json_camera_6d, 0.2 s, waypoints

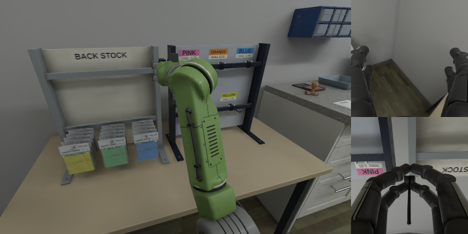R -37 -157 557, -29 -36 89, -96 13 -26, 0, tips 18 -5 146, 18 8 146, -18 8 146, -18 -9 146. L -609 51 194, -87 -2 49, 41 -59 70, 126, tips 18 74 147, 18 -74 147, -18 -74 147, -18 74 147. Base. Head -5 27. Camera 506, 0 -89 -46
{"right": {"position": [-0.037, -0.157, 0.557], "rotation": [0.025, 0.924, 0.380, -0.958, 0.131, -0.256], "gripper": 0.000, "thumb": [0.018, -0.005, 0.146], "index": [0.018, 0.008, 0.146], "middle": [-0.018, 0.008, 0.146], "ring": [-0.018, -0.009, 0.146]}, "left": {"position": [-0.609, 0.051, 0.194], "rotation": [-0.271, -0.807, -0.525, 0.406, -0.590, 0.698], "gripper": 0.126, "thumb": [0.018, 0.074, 0.147], "index": [0.018, -0.074, 0.147], "middle": [-0.018, -0.074, 0.147], "ring": [-0.018, 0.074, 0.147]}, "base": [0.000, 0.000, 0.000], "head": [-0.087, 0.472]}

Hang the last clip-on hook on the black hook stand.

{"right": {"position": [0.012, -0.164, 0.571], "rotation": [0.024, 0.925, 0.380, -0.958, 0.129, -0.254], "gripper": 0.000, "thumb": [0.018, -0.003, 0.145], "index": [0.018, 0.005, 0.144], "middle": [-0.018, 0.003, 0.144], "ring": [-0.018, -0.005, 0.145]}, "left": {"position": [-0.609, 0.051, 0.194], "rotation": [-0.271, -0.807, -0.525, 0.405, -0.590, 0.698], "gripper": 0.126, "thumb": [0.018, 0.074, 0.147], "index": [0.018, -0.074, 0.147], "middle": [-0.018, -0.074, 0.147], "ring": [-0.018, 0.074, 0.147]}, "base": [0.000, 0.000, 0.000], "head": [-0.088, 0.474]}
